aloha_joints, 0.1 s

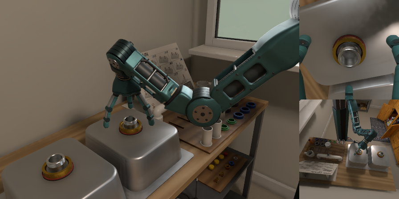R joints 12 37 94 -42 -112 -127, 529 -161 165, 0 0 -100, -5 100 0, 148, tips 0 -85 153, 73 42 153, -73 42 153. Torso joints 612. Base. Camera 431 532 553, 3 -90 -43, -100 -2 -4
[0.201, 0.639, 1.633, -0.734, -1.952, -2.219, 1.00, 0.000, -0.085, 0.153, 0.073, 0.042, 0.153, -0.073, 0.042, 0.153, 0.612, 0.000, 0.000, 0.000]

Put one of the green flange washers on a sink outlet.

[0.203, 0.632, 1.666, -0.739, -1.959, -2.230, 1.00, 0.000, -0.080, 0.153, 0.071, 0.040, 0.153, -0.071, 0.040, 0.153, 0.612, 0.000, 0.000, 0.001]
